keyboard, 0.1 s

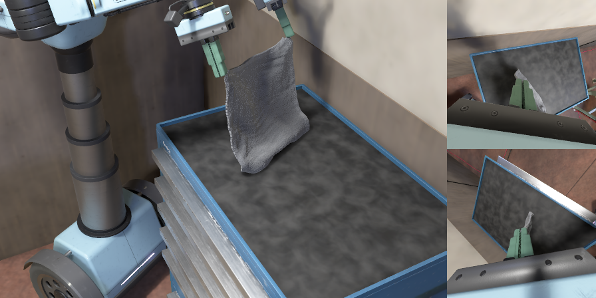R -9 542 1001, 32 89 -31, -87 41 26, 2. L 152 540 1188, 43 88 -19, -1 -21 -98, 2. Camera 797, 0 60 80, 100 0 0

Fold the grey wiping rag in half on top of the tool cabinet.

R> a11 f9 w9 i1 e1 z2 L> a10 f10 w9 i1 j2 z2
